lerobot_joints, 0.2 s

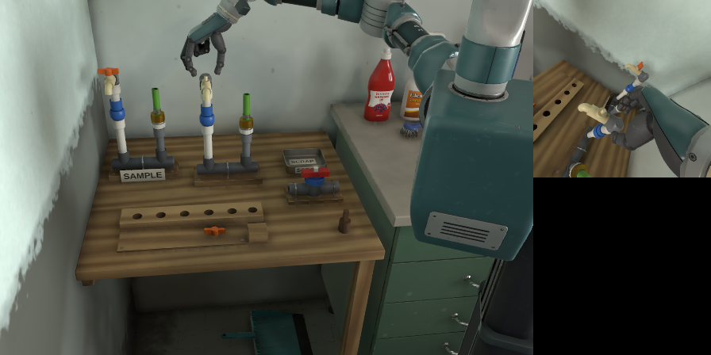R joints 108 60 -105 68 113 -60 -21, 646 -368 328, -2 4 -100, 90 43 0, 42, tips 15 18 124, 24 75 126, 6 75 126, -10 41 59, -22 40 53. Torso joints 743. Base. Camera 131 734 793, 25 -80 -54, -95 -32 3
{"j1.pos": 108.4, "j2.pos": 60.0, "j3.pos": -105.0, "j4.pos": 68.2, "j5.pos": 112.5, "j6.pos": -59.9, "j7.pos": -21.0, "grip.pos": 44, "thumb_x.pos": 14.7, "thumb_y.pos": 17.8, "thumb_z.pos": 124.1, "index_x.pos": 24.3, "index_y.pos": 75.1, "index_z.pos": 125.6, "middle_x.pos": 5.6, "middle_y.pos": 75.5, "middle_z.pos": 125.6, "ring_x.pos": -10.2, "ring_y.pos": 40.6, "ring_z.pos": 59.4, "little_x.pos": -22.1, "little_y.pos": 40.5, "little_z.pos": 53.4, "t1.pos": 743.4, "forward.pos": 0.0, "left.pos": 0.0, "turn_left.pos": 0.0}

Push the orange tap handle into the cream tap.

{"j1.pos": 109.2, "j2.pos": 59.6, "j3.pos": -104.4, "j4.pos": 67.5, "j5.pos": 112.4, "j6.pos": -61.4, "j7.pos": -20.8, "grip.pos": 46, "thumb_x.pos": 14.7, "thumb_y.pos": 17.2, "thumb_z.pos": 124.9, "index_x.pos": 24.2, "index_y.pos": 76.0, "index_z.pos": 125.6, "middle_x.pos": 6.6, "middle_y.pos": 75.5, "middle_z.pos": 125.6, "ring_x.pos": -10.2, "ring_y.pos": 40.6, "ring_z.pos": 63.7, "little_x.pos": -20.9, "little_y.pos": 39.3, "little_z.pos": 57.3, "t1.pos": 743.3, "forward.pos": 0.0, "left.pos": 0.0, "turn_left.pos": 0.0}
